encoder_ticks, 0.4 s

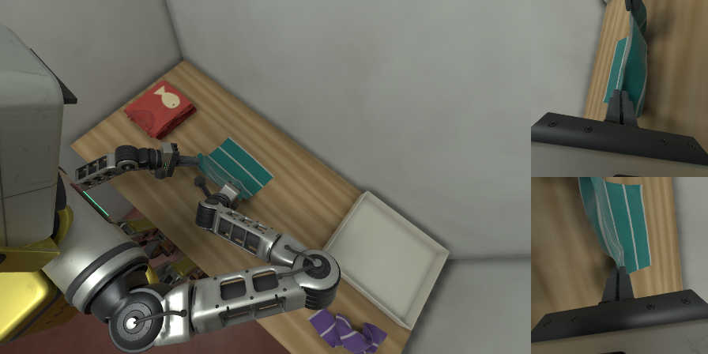R joints 93 43 -125 140 -151 67 24, 354 -113 885, 52 18 -84, 85 -3 52, 2. L joints -18 19 -23 135 -164 51 -78, 357 58 874, 68 -52 -51, -59 3 -81, 2. Torso joints 423. Base. Camera 216 -298 1653, 31 17 -94, 64 -77 8
3105,2536,627,3637,331,2810,2323,2,1838,2259,1782,3582,180,2629,1165,2,423,0,0,2048

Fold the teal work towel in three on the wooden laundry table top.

3099,2536,625,3639,323,2813,2327,4,1846,2258,1782,3584,187,2648,1172,4,423,0,0,2048
